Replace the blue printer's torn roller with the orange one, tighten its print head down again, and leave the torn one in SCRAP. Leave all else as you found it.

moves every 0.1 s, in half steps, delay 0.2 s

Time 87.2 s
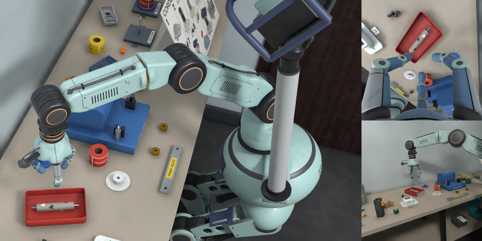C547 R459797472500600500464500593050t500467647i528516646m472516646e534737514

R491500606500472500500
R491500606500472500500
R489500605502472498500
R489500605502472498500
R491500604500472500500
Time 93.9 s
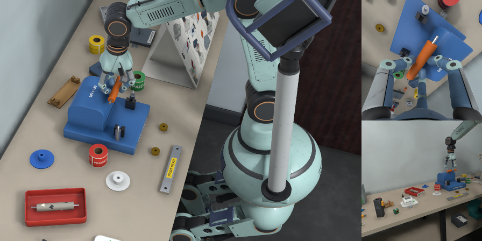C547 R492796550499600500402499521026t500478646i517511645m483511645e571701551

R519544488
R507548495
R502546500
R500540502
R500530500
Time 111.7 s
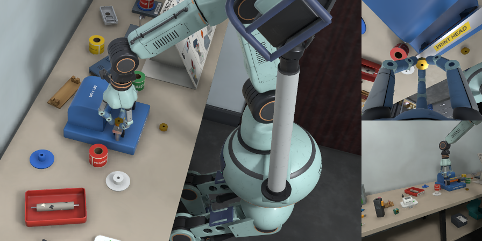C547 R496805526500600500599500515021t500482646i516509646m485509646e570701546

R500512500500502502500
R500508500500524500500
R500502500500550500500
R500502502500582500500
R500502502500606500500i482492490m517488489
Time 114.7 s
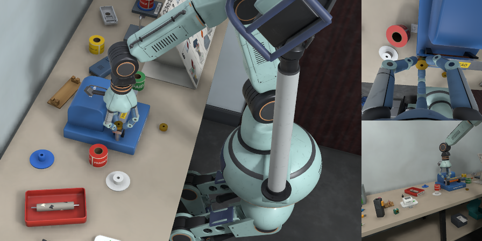C547 R496808526500600499568500574021t500481645i516509646m484509646e568702546

R500502502500526500500
R500502502500504500500
hold
Rt500510495i487495494m514492492
Rt500503499i496498498m505497498
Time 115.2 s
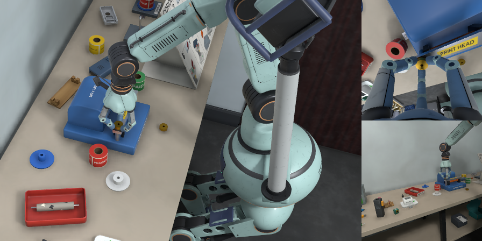C547 R496808526500600500592500539021t500481645i516509646m484509646e568702546

Rt500499500i501500500m499500500
Rt500497500i503501500m498502500
Rt500497500i503502500m498502500
hold
Ri501501500
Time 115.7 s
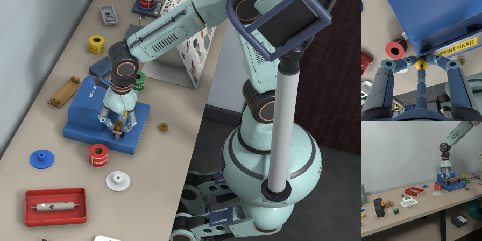C547 R496808526500600500592500539026t500479646i518510646m482510646e568702546

hold
R500500500500496500500t500499500i501501500m498501500
R500500500500474500500
R500500498500448500500t500498501i502501501
R500500498500418500500
R500498500500394500500i501501501
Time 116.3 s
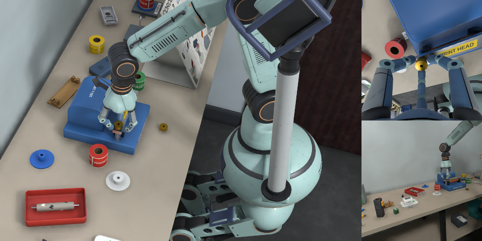C547 R496809526500600500588500547031t500477646i520511646m480512646e568702546

R500498502498386500500m499501500
R500500500498384500500
R500500500500384500500
R500500500500384500500
R500500500500382500500
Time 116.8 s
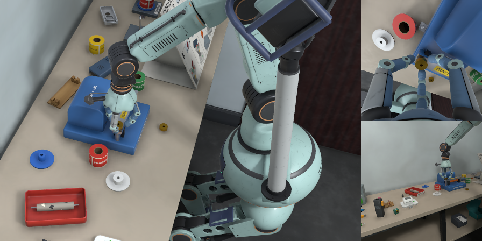C547 R496808526500600500512500599034t500475647i521512647m479512646e568702546

R500500500500382500500
R500500500498382500500
R500500500498384500500
R500500500500384500500
R500498500500382500500
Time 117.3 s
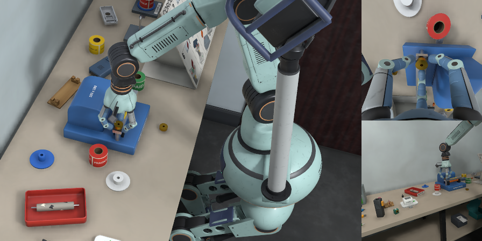C547 R496808526500600500416500555034t500475647i521512647m478513646e568702546

R498498500500380500500
R498500500500382500500
R500500500500382500500
R502500500500382500500
R500500500500384500500
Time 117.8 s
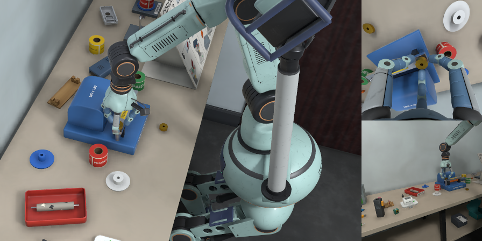C547 R496808526500600500414500449034t500475647i521512647m478513646e568702546

R500500500500382500500
R500500500500382500500
R500500500500382500500
R500500500500382500500
R500500500500384500500
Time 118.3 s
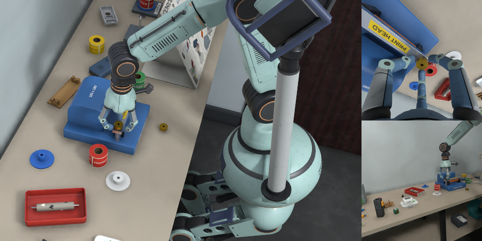C547 R496808526500600500507500400034t500475647i521512647m478513646e568702546

R500498500500384500500
R500498500500384500500
R500500500500382500500
R500500500500392500500
R500500500500432500500
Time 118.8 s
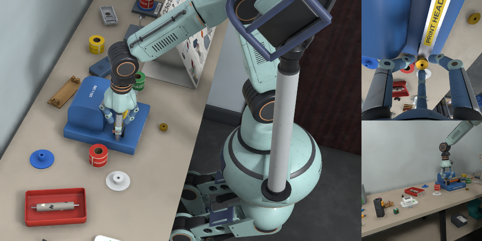C547 R496808526500600500593500464034t500475647i521512647m478513646e568702546

hold
hold
hold
Rt500512500i490494500m509494501
hold
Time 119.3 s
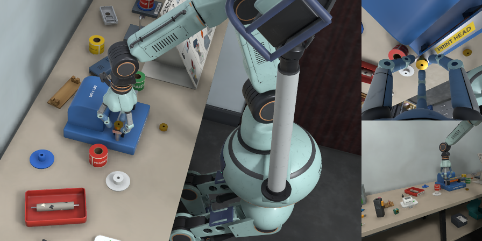C547 R496808526500600500599500515034t500475647i521512647m478513646e568702546

Rt500506500i495497500m509495500
Rt500503498i496498497m504498497
Rt500507496i491495494m508495494
Rt500510495i487493493m512493493
R500500500500512500500t500508496i490494495m509494495
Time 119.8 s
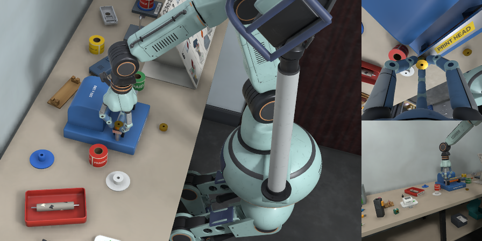C547 R496808526500600500599500514023t500482647i517510648m483510648e569702546

R500500500500536500500i490494495m510494495
R500500500500566500500
R500498500500596500500i489494495
R500498500500612500500t500509496i488494494m511493494
R500500498500616500500t500510496i486493494m512492494
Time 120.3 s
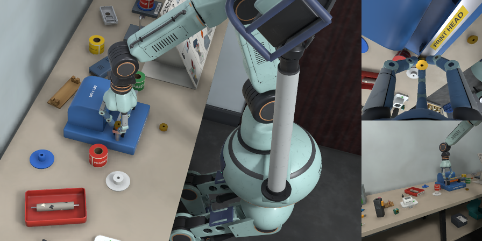C547 R496808526500600500597500477022t500483647i517509647m483510647e568702546

R500500498500618500500i486493493m513492493
R500498500500616500500t500510495
R500500500500616500500m512492494
R498500500500618500500
R498498500500618498500
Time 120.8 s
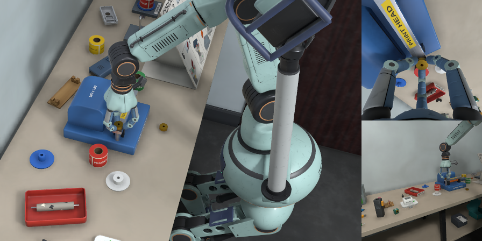C547 R497808526500600500523500403022t500483647i517509647m483510647e569702546

R498498500500616500500
R498500500500616500500
R498500500500618500500
R498498500500618500500
R498498500500618500500
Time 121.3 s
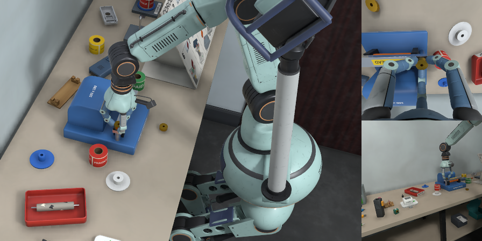C547 R497808526500600499423500436021t500482646i517509647m484510646e568702546

R500500502500618500500
R500500502500618500500
R500500502500618498500
R500500502500618498500
R500500502502616500500
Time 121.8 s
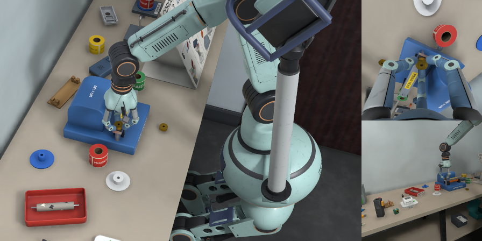C547 R496808526500600499409500541022t500482646i517509647m483510646e569702546

R500498502502616500500
R500500500500618500500
R500500500500618500500
R502498502500616500500
R502500500500618498500
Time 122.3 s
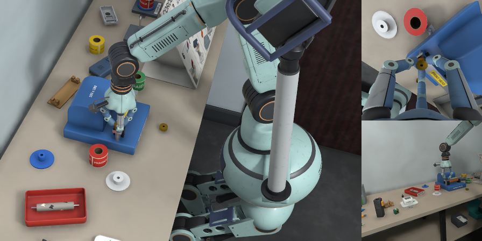C547 R496808526500600499497501600021t500482646i516509647m483509647e568702546

R500500500500616498500
R500500500502618500500
R502500500502590500500
R502500500500542500500
hold
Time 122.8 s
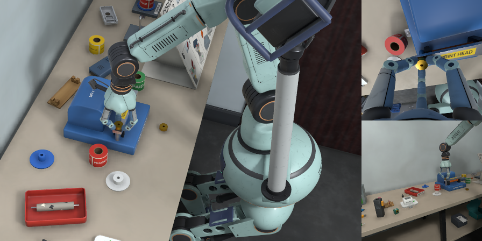C547 R496808526500600500587500549021t500482646i516509647m483509647e568702546

hold
Rt500508497i490495496m509494496
Rt500503499i497498499m503498499
Rt500499500i501501500m499501500
R500500500t500497500i503502500m497502500
Rt500495500i504503500m496503500
Rt500495500i504503500m496503500
Rm498502500
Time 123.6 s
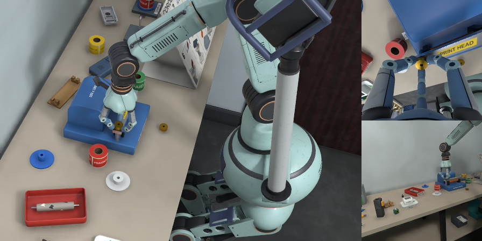C547 R496808526500600500592500540027t500479647i519510647m481511647e569702546

hold
R500500500500496500500
R500500500500476500500
R500500500500450500500
R500500500500418500500
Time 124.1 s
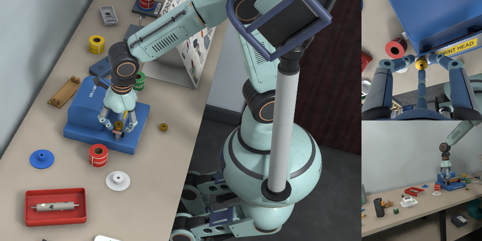C547 R496808526500600500590500544035t500475647i522513647m478513647e568702546

R500500500500394500500
R500500500498386500500
R500500500498384500500
R500500500500382500500
R500500500500384500500
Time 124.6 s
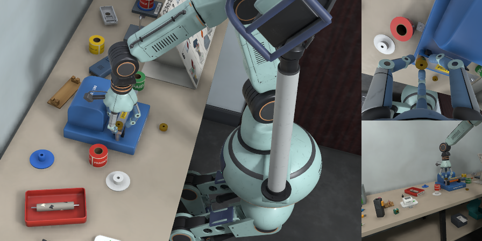C547 R496808526500600499523501597035t500475647i522513647m478513647e568702546

R500500500500384500500
R500500500498382500500
R500500500498384500500
R500500500500384500500
R500500500500382502500
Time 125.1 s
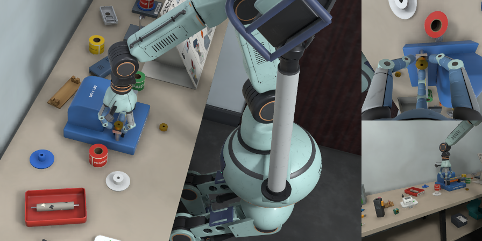C547 R496808526500600499423501564035t500475647i522513647m478513647e568702546

R500500500498382500500
R500500500500384500500
R498500500500382500500
R500500500500382500500
R500500500500382500500
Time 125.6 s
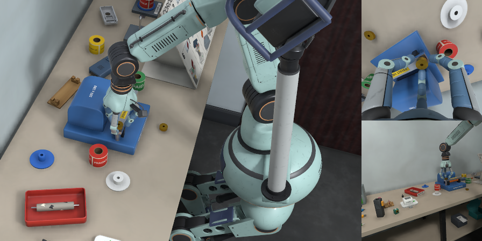C547 R496808526500600500409500460035t500475647i522513647m478513647e568702546

R500500500500382500500
R500500500500382500500
R500500500498384500500
R500500500498384500500
R500500500500380500500
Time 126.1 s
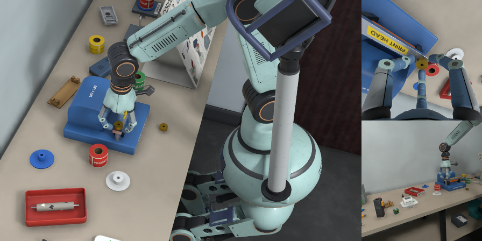C547 R496808526500600500496500400035t500475647i522513647m478513647e568702546

R500500500500380502500
R500500500500384502500
R500500500500384500500
R500500500500384500500
R500500500500390500500
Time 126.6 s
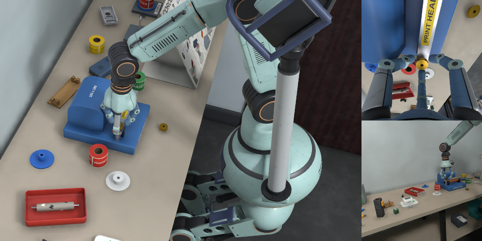C547 R496808526500600500588500453035t500475647i522513647m478513647e568702546

R502500500500434500500
R500500500500478500500
hold
R500500500
Rt500507500i494497500m506496500
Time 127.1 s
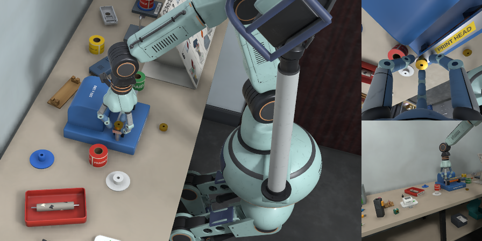C547 R496808526500600500599500515035t500475647i522513647m478513647e568702546

Rt500504499i497498499m502498499
Rt500506498i493496497m507496497
Rt500505500i495497500m505497500
Rt500499501i497498501m499500501
Rt500501499i499499499m502499499
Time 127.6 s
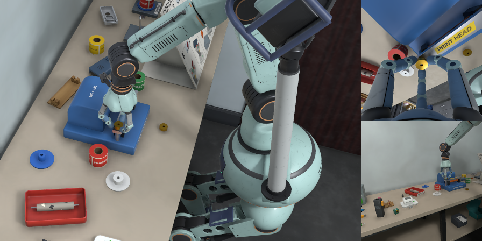C547 R496808526500600500599500515024t500480646i517510646m482510646e568702546

Rt500505497i494497496m507496496
Rt500508496i492495495m511494494
R500500500500504500500t500506498i494496497m508495496
R500498500500524500500t500505498
R500498500500550500500i494497497
